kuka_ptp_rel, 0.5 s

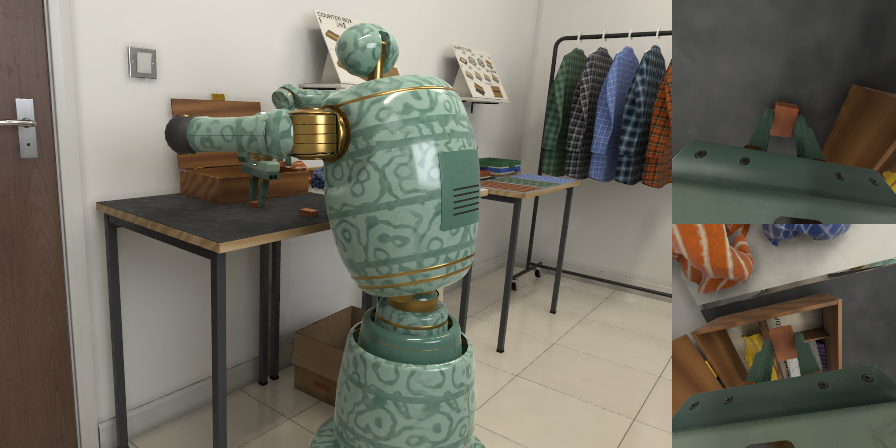R joints 123 24 -102 67 -110 109 96, 656 -176 905, 1 0 -100, -100 0 -1, 29. L joints 104 27 -87 113 120 -116 34, 491 82 820, 10 3 -99, 100 -1 10, 30. Torso joints 158. Base. Camera -647 1052 1094, 64 -74 -22, -75 -66 4

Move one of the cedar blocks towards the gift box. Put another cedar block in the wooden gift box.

R: PTP_REL {A1 -0.48, A2 -0.10, A3 0.01, A4 -0.19, A5 -0.09, A6 -0.42, A7 0.13}
R: GRIP(26.0)
L: PTP_REL {A1 1.32, A2 0.30, A3 1.16, A4 0.28, A5 2.79, A6 -1.69, A7 0.83}
L: GRIP(44.9)
